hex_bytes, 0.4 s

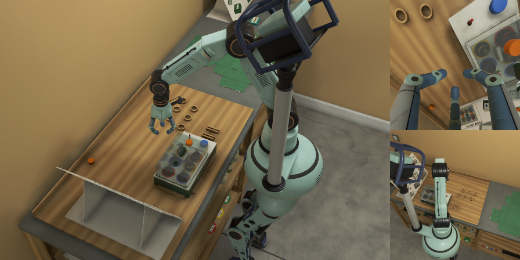R -111 1283 1229, 1 100 0, 8 0 -100, 37, tips 0 -26 146, 23 13 147, -23 13 146. Base. Camera 2313, 1 72 69, 100 -2 0

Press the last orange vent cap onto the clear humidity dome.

44D5C496E800800800BA08007F380280F8018017F4806801800800800
